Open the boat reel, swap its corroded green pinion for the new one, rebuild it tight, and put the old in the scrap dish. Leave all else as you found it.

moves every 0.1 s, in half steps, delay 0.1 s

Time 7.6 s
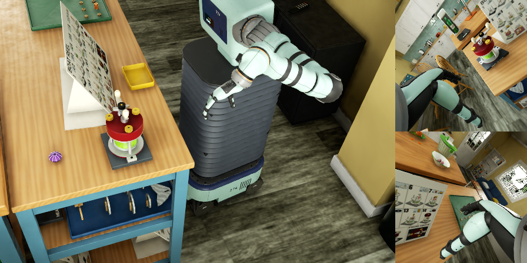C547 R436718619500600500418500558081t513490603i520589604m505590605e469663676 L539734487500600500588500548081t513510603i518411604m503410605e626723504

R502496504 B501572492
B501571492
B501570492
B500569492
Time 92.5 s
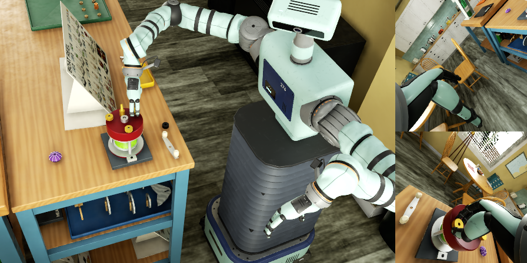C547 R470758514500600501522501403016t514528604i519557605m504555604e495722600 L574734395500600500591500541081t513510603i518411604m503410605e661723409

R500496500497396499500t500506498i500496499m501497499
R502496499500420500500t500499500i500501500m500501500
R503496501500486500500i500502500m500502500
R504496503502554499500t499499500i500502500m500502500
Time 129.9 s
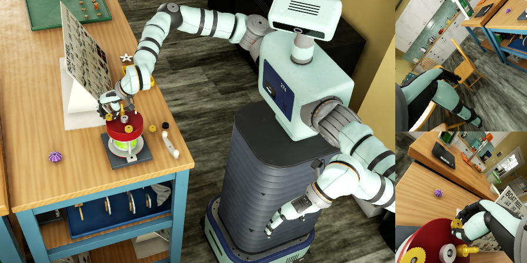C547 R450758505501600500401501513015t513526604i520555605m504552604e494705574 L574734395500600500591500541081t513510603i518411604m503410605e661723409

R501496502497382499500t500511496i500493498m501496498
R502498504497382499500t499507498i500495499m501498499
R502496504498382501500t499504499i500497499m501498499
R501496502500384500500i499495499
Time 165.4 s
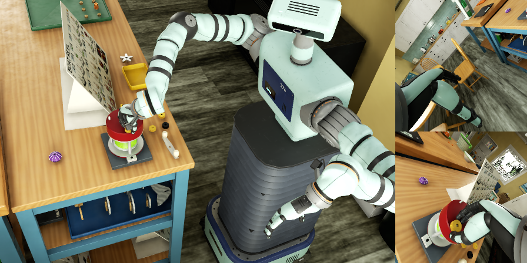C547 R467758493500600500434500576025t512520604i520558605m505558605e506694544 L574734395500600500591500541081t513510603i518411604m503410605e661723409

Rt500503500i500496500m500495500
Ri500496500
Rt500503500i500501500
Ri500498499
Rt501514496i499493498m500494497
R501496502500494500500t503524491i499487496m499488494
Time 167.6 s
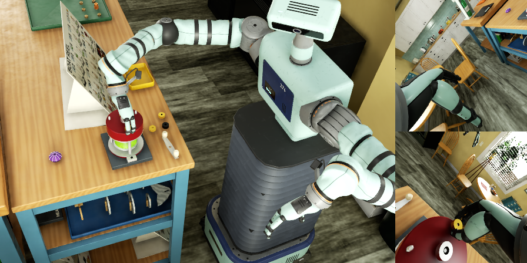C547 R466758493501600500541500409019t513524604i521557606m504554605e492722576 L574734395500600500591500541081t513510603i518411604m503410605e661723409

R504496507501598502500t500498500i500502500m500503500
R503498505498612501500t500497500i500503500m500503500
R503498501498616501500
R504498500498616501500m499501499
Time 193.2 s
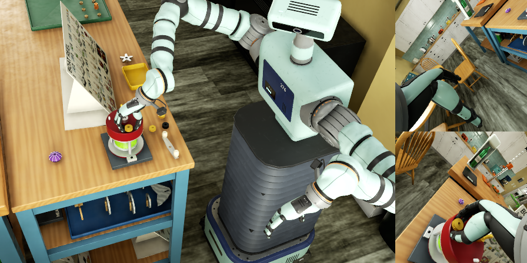C547 R467757493501600499400501509026t512521604i520560606m505558605e502688559 L574734395500600500591500541081t513510603i518411604m503410605e661723408

R503494501503606501500t501504500i500494500m500501500
R503494501503586501500i500494500
R504496503503530501500t500505499i499497499m500496499
R505496504500468500500t501511497i499494498m500492498
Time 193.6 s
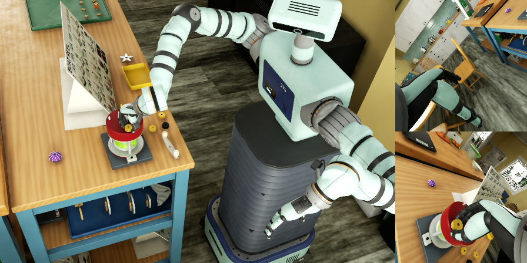C547 R467757492500600500429500571021t513524604i521556606m505559605e509688543 L574734395500600500591500541081t513510603i518411604m503410605e661723408

R504496507499422498500t502517494i498491497m500490497
R503496505500394500500t501514496i499492498m500493498
R503496505500384500500t500515495i499491497m500493498
R502496504499382498500t499517494i499490497m499492497
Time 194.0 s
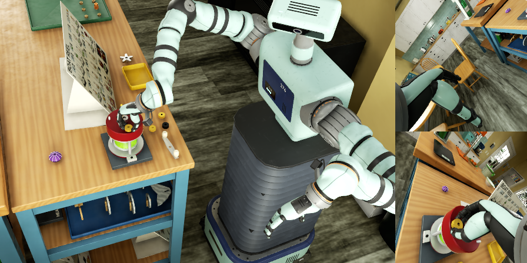C547 R467757493500600500401500516017t515526604i520556605m506556605e501689563 L574734395500600500591500541081t513510603i518411604m503410605e661724408

R502496504499382498500i498489496m499491496
R502496504498382501500e477550591
R502496504498384501500i498490497
R500496504499390498500
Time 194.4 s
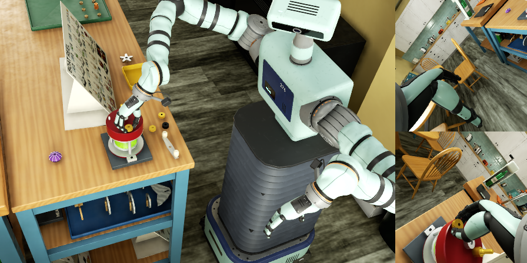C547 R467757493500600501426501433016t513527604i520555605m505556605e495699582 L574734395500600500591500541081t513510603i518411604m503410605e661724408

R500492504497408499500
R499488503496432500500
R499490503497462499500
hold
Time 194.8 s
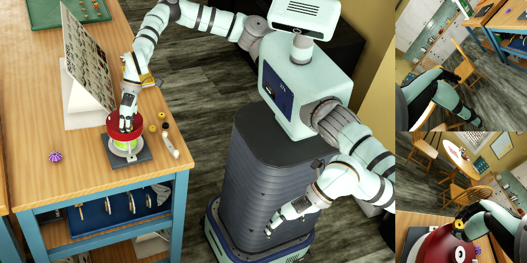C547 R467756493500600500478500402017t513526604i520555605m505556605e493708586 L574734395500600500591500541081t513510603i518411604m503410605e661724408

Rt501515495i499492498m500491497
Rt500511496i500494498m500493498
R502498504
hold
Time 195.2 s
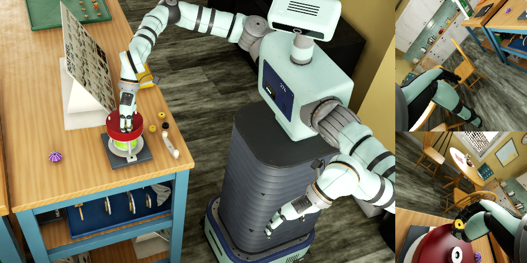C547 R467756493500600500481500402017t512526604i520555605m505556605e493708586 L574734395500600500591500541081t513510603i518411604m503410605e661724408

R503484505i499495499
R503456510
R508444532
R517460572
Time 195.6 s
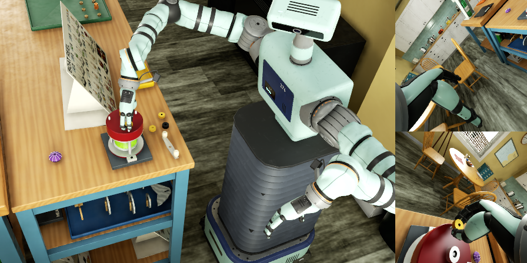C547 R467750494500600500481500402017t512526604i520555605m505556605e494704589 L574734395500600500591500541081t513510603i518411604m503410605e661724408

R525480604t501512496i499494498
R528492619t502515495i499493498m500491497
R527500621t502517494i499492497m500490496e544490601
R528508619t502518494i499492498
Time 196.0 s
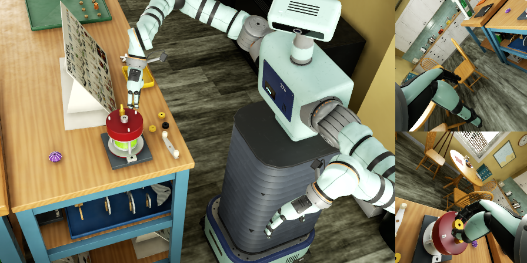C547 R472746513500600499480499402017t512526604i520555605m505556605e499703606 L574734395500600500591500541081t513510603i518411604m503410605e661724408

R526528606502502499500i498491498m500489496
R520562586
R513588561
R507604530t501513496i499494498m500492497
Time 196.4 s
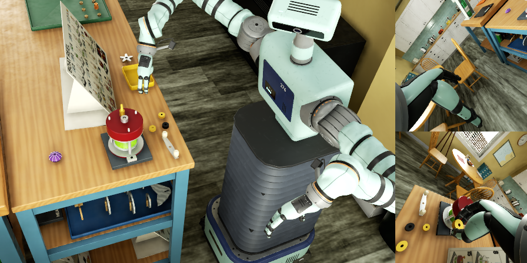C547 R478757538499600500479499402016t512526604i520554605m505556605e512705627 L574734395500600500591500541081t513510603i518411604m503410605e661724408

R503608510
R504600503t502515495i499493498
R504586503500502500500t502517494m500491496e485530488
R504570503t502519493i499491497m500490496
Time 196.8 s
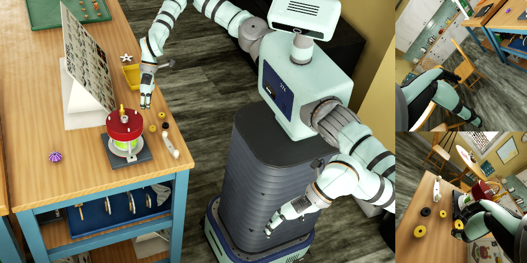C547 R478780540500600500479500402017t512526604i520554605m505556605e509713626 L574734395500600500591500541081t513510603i518411604m503410605e661724408

R503554501
R501542502
R501528502t501513496i499494499m500492497
R501510502i499495499m500493497
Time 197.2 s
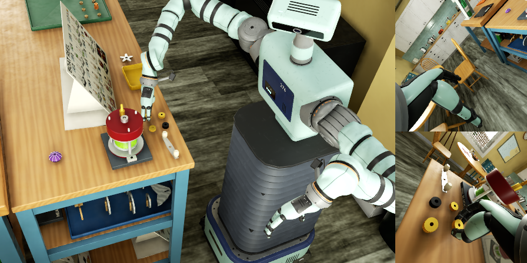C547 R478792540500600500479500402016t512526604i520554605m505555605e507718624 L574734395500600500591500541081t513510603i518411604m503410605e661724408

Rt501507498i499497499m500496498
Rt500501500i500499500m500499500
R503498501500502500500t500499500i500500499m500501500
Rt500499500i500501500m500501500
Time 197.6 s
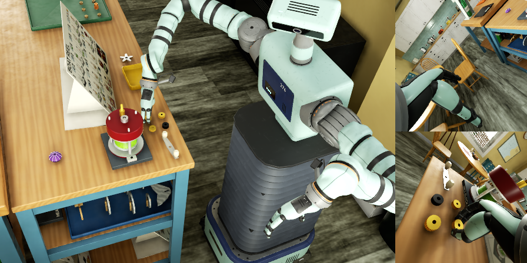C547 R478793540500600500478500402019t512524604i521555605m505556605e507718624 L574734395500600500591500541081t513510603i518411604m503410605e661724408

Rt500499500i500502500m500502500
Rt500498500i500503500m500503500
Rt500495500i500505500m500505500
R501496502m500503500
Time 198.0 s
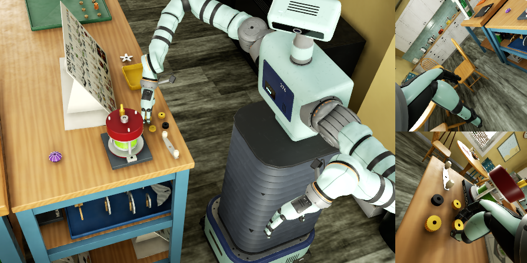C547 R478793540500600500478500402023t512523604i521557605m505559605e507718624 L574734395500600500591500541081t513510603i518411604m503410605e661724408

R501474502
R500444500
R497416490500510500500t501497500i499502500m500501500
R493394479500524500500
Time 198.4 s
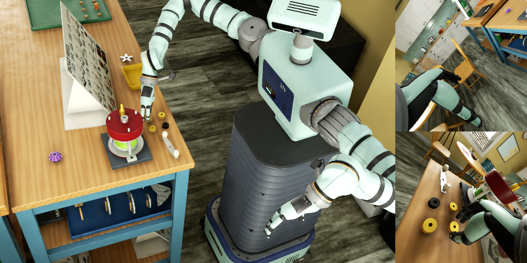C547 R478785540500600500477500403030t512519604i521561605m505561605e508713625 L574734395500600500591500541081t513510603i518411604m503410605e661724408

R487386471500536500500
R485386463500540500500
R483384459500542500500
R483386459500544500500e487448457
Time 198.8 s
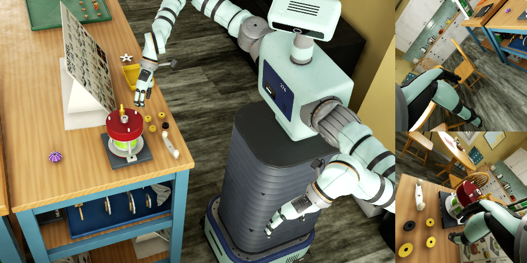C547 R475760532500600500451500413034t513516604i520563605m505562605e507703621 L574734395500600500591500541081t513510603i518411604m503410605e661724408

R478396448500548500500
R472412433500550500500
R466444421498546501500
R465474415498540501500
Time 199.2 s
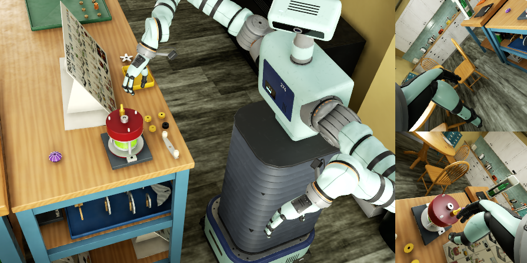C547 R469739519501600500423501436034t513516604i520563605m505562605e502693604 L574734395500600500591500541081t513510603i518411604m503410605e661723408

R470504430500530500500
R480530452499520503500
R489538474499512503500
R497536495
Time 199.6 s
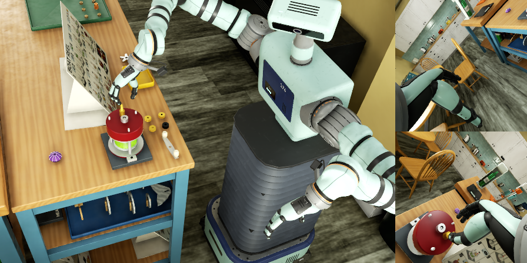C547 R463742505500600501412500453034t513516604i520563605m505562605e498694589 L574734395500600500591500541081t513510603i518411604m503410605e661724408

R502524504
R502510504
hold
R501500502
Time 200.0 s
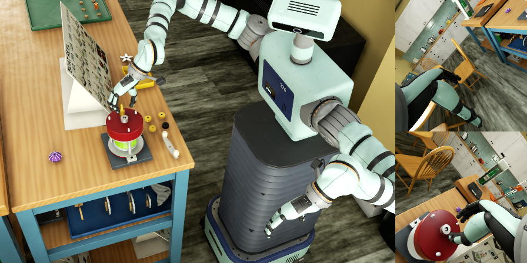C547 R462746504500600500411500453034t513516604i520563605m505562605e497695589 L574734395500600500591500541081t513510603i518411604m503410605e661724408

hold
hold
hold
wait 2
R500498504
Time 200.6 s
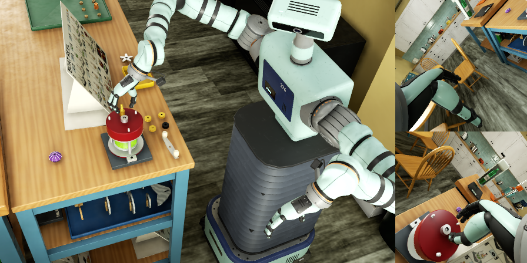C547 R462747504500600500412500453034t513516604i520563605m505562605e497695589 L574734395500600500591500541081t513510603i518411604m503410605e661724408

hold
hold
R501520502
R503542501
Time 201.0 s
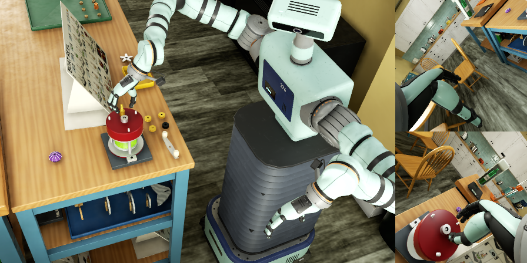C547 R462747504500600500411500453034t513516604i520563605m505562605e497696589 L574734395500600500591500541081t513510603i518411604m503410605e661724408

R501544502
R501538502t500503500i500497500m500498500
R504524503t500508500i500492500m500492500
R502510504t500512500i500488500m500488500
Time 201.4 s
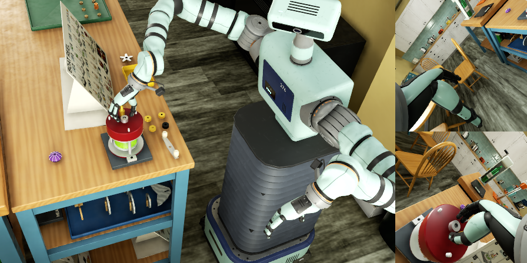C547 R462758504500600500411500453029t513519604i520560605m505560605e495701588 L574734395500600500591500541081t513510603i518411604m503410605e661724408

Rt500503500i500499500m500499500
Rt500508498i500497499m500498499
Rt501515495i499494497m500496497
Rt501516495m500494497
Rt502513496i499493498
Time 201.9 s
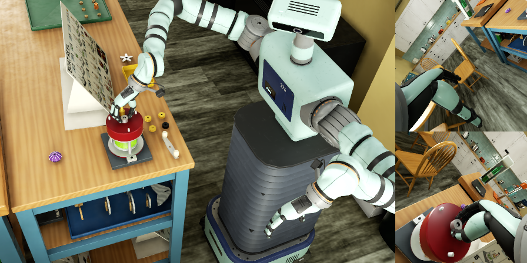C547 R462758504500600500412500453016t513526603i520556605m505554604e495701588 L574734395500600500591500541081t513510603i518411604m503410605e661724408

Rt502511497i499492499m500495499
Ri499492498
hold
R501492502m500495498
R502470504
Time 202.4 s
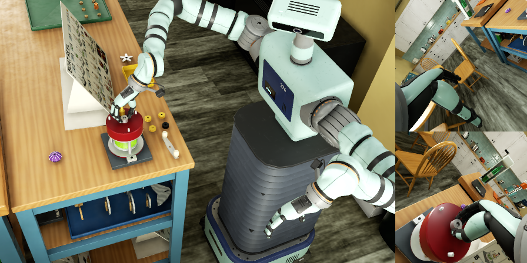C547 R462758504500600500412500453016t513526604i520555605m505554605e495701588 L574734395500600500591500541081t513510603i518411604m503410605e661724408

R502444504
R504428503
R502424504t502514495i499492498m500495498
R502424504t502516494i499491497m500494497
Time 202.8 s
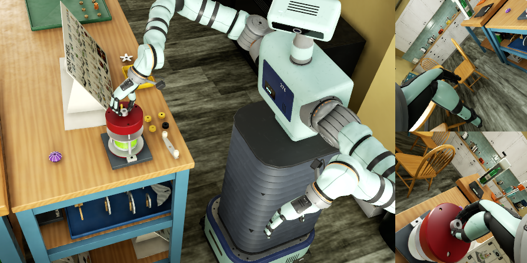C547 R462746504500600500412500453016t513526604i520555605m505553604e497695589 L574734395500600500591500541081t513510603i518411604m503410605e661724408

R501428506t502518493i498490497m500493497e512466498
R502442526
R505456549t502518494i498488497m499492497
R505474565
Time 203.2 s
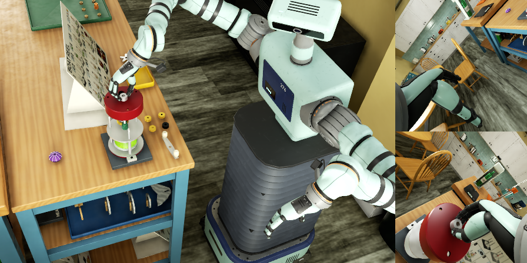C547 R463732508500600500412500453015t513527603i520555605m506553604e500689594 L574734395500600500591500541081t513510603i518411604m503410605e661724408

R506490573
R507500575
R508504572
R506510569
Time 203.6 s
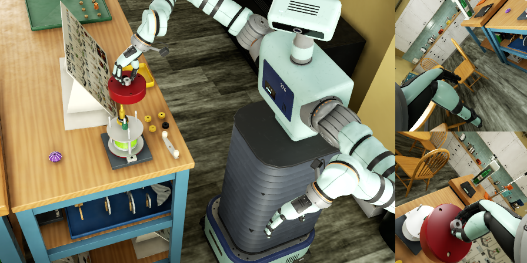C547 R464731523500600500412500453015t513526604i520555606m505553604e505690609 L574734395500600500591500541081t513510603i518411604m503410605e661724408

R505520567
R506530564
R506538560
R504546552
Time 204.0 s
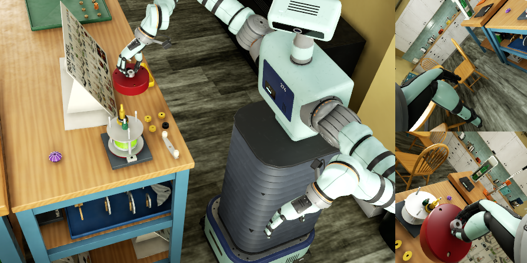C547 R465737538500600500412500453015t513526604i520555606m505553604e511694621 L574734395500600500591500541081t513510603i518411604m503410605e661724408

R505552545
R505556540
R504556538
R504556538
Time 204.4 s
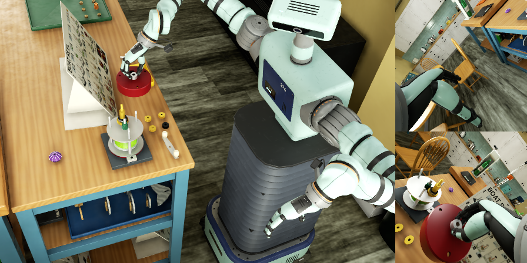C547 R466750547500600500412500453015t513526604i520555606m505553604e515698628 L574734395500600500591500541081t513510603i518411604m503410605e661724408

R505558540
R507558539
R504556538
R504558534
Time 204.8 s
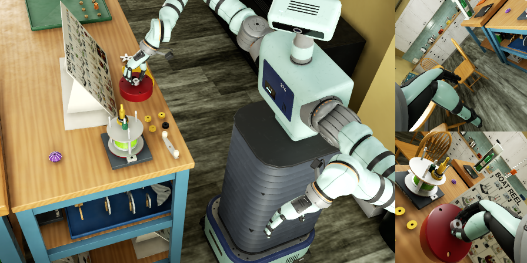C547 R467763556500600500412500453015t513526604i520555606m505553604e518702633 L574734395500600500591500541081t513510603i518411604m503410605e661724408

R504560529
R502560521
R502556512e490510494
R503546505e486510491
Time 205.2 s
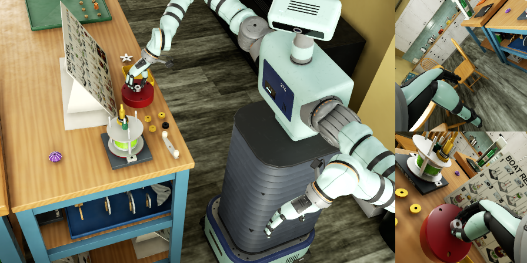C547 R467778561500600500411500453015t513526604i520555606m505553604e518705634 L574734395500600500591500541081t513510603i518411604m503410605e661724408

R503532501
R503514501
R503504501t501514495i499491497m500495498
Rt500505498i500497499m500498499
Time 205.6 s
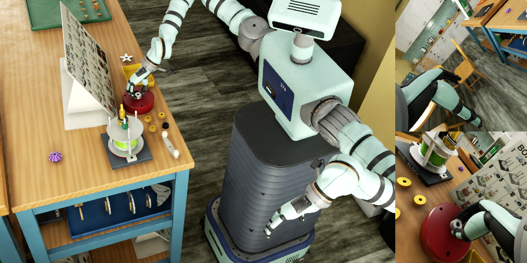C547 R467784561500600500411500453015t513526604i520555606m505553604e516707633 L574734395500600500591500541081t513510603i518411604m503410605e661723408

R501498502500502500500t500499500i500501500m500501500
Rt500499500i500502500m500501500
Rt500499500i500502500m500502500
Rt500498500i500503500m500503500
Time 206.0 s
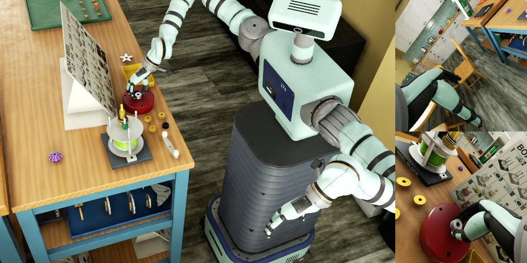C547 R467784561500600500411500454019t513524604i520557606m505555604e516707633 L574734395500600500591500541081t513510603i518411604m503410605e661723408

Rt500494500i500505500m500506500
Rt500493501i500505500m500506501
hold
R502496499
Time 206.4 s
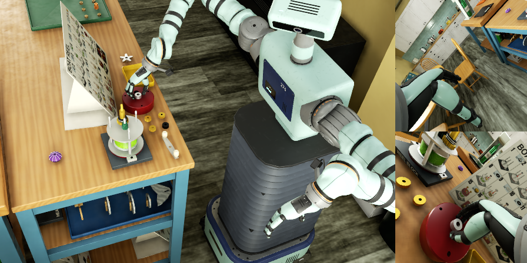C547 R467784562500600500411500454031t513518605i520562606m505561605e516707633 L574734395500600500591500541081t513510603i518411604m503410605e661723408

hold
R502498499m501501500
hold
hold
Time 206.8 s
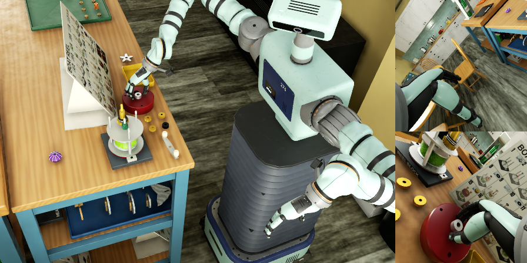C547 R467784561500600500411500454033t513517605i520562606m506562605e516707633 L574734395500600500591500541081t513510603i518411604m503410605e661723408

hold
R502464499
R500432491t500503500i500496500m500497500
R499416464t500505499i499497499m500498499
R496410437500498500500t501512498i499494499m499495499
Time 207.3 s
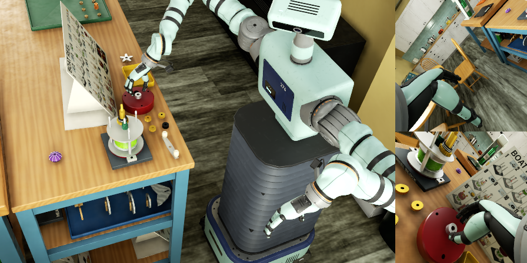C547 R467775559500600500411500454030t513518605i520561606m506561605e517703632 L574734395500600500591500541081t513510603i518411604m503410605e661723408

R493412418500496500500t500503500i500498500m500499500
R492414410500496500500t501508498i500496499m500496499
R493414409500496500500t499495501i500501501m500500501e460468431
R496416410e463464425
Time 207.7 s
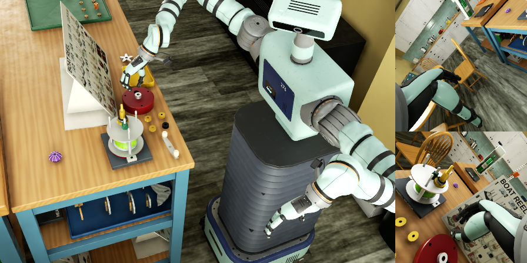C547 R465758543500600500412500452021t513524604i520557605m505558605e510700624 L574734395500600500591500541081t513510603i518411604m503410605e661723408

R495420408498498501500i500502501
R493430404498496501500m500501500
R493454404t500499500
R493480409498496501500
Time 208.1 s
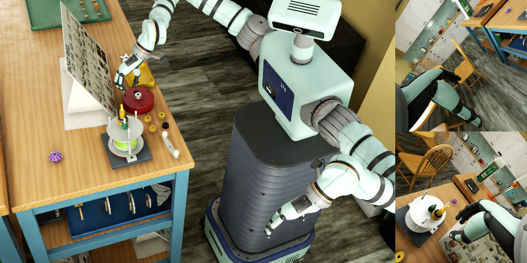C547 R464740519501600500413501450026t512520605i520558606m505558605e501692601 L574734395500600500591500541081t513510603i518411604m503410605e661723408

R494510429
R496532453
R498536479
R501532497
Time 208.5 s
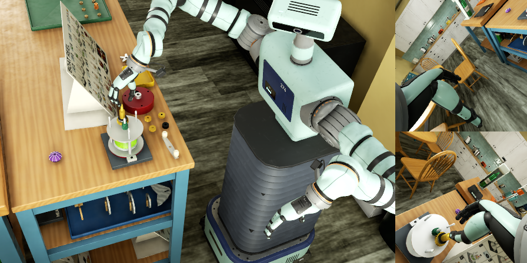C547 R462743504501600500414501449026t512520605i520558606m505559605e497695590 L574734395500600500591500541081t513510603i518411604m503410605e661724408

R503520505
hold
R501498502
hold
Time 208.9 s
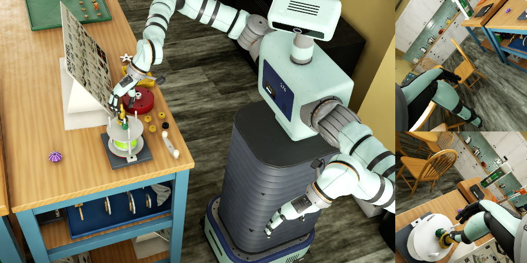C547 R462747504500600500414500449026t512520605i520558606m505559605e497696590 L574734395500600500591500541081t513510603i518411604m503410605e661724408

hold
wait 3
R502498504
R501498506
hold
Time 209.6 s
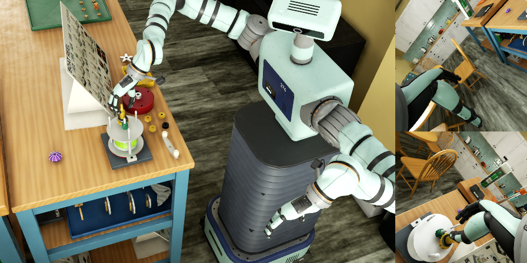C547 R462747504500600500414500449026t512520605i520558606m505559605e497696590 L574734395500600500591500541081t513510603i518411604m503410605e661724408

hold
hold
R501518502
R503542501
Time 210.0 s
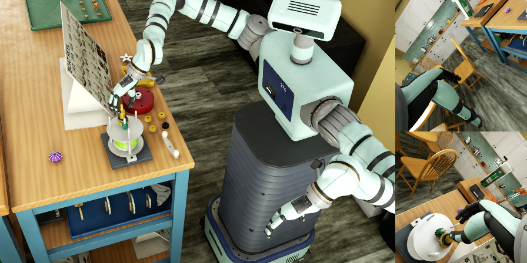C547 R462749504500600500414500449026t512520605i520558606m505559605e497697590 L574734395500600500591500541081t513510603i518411604m503410605e661724408

R502552504
R502550504
R502542504
R502534504500500500500t500504500i500496500m500497500
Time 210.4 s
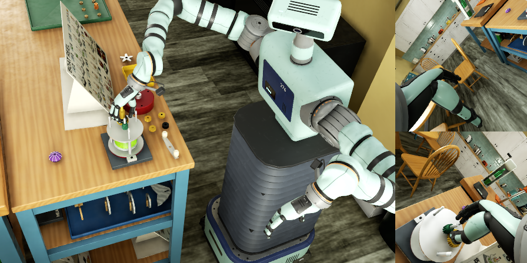C547 R462760504500600500414500449026t512520605i520558606m505559605e495703590 L574734395500600500591500541081t513510603i518411604m503410605e661724408

R502520504t500506500i500494500m500492500
R501510502i500494500m500495500
Rt500505500i500493500m500495500
Rt500505500m500495500
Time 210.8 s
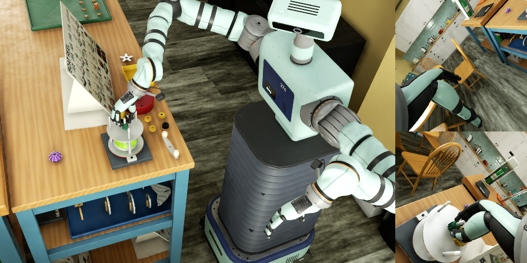C547 R462764504500600500414500449014t513525605i520552606m505553605e494705589 L574734395500600500591500541081t513510603i518411604m503410605e661724408

Rt500501499i500498499m500499499
Rt501507498i499496498m500498499
Rt502513495i499493497m500496497
Rt502516494i498491497m500494497
